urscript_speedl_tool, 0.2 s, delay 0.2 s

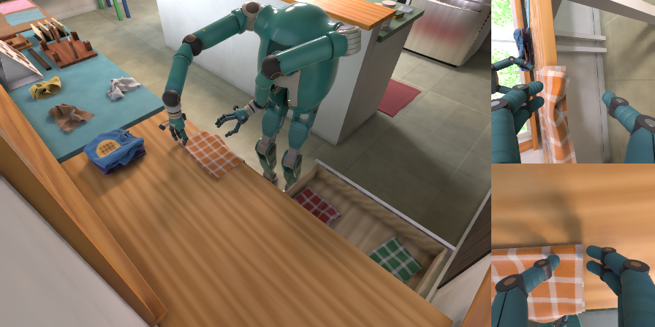R -309 950 1005, 0 100 -1, -66 1 75, 35, tips 0 -27 146, 12 26 147, -12 26 146. L -117 997 1130, -81 43 -39, 39 90 18, 80, tips 0 49 146, 12 -48 147, -12 -48 147. Base. Camera 1761, 0 74 67, 100 0 0

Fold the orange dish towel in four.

speedl(in_tool([0.000, 0.000, 0.000, 0.00, 0.00, 0.00]), a=5) # right
rq_move(184) # right
set_thumb([0.000, 0.000, 0.000]) # right
set_index([0.000, 0.000, 0.000]) # right
set_middle([0.000, 0.000, 0.000]) # right
speedl(in_tool([0.000, 0.000, 0.000, 0.00, 0.00, 0.00]), a=5) # left
rq_move(93) # left
set_thumb([0.000, 0.000, 0.000]) # left
set_index([0.000, 0.000, 0.000]) # left
set_middle([0.000, 0.000, 0.000]) # left
set_base([0.000, 0.000, 0.00])
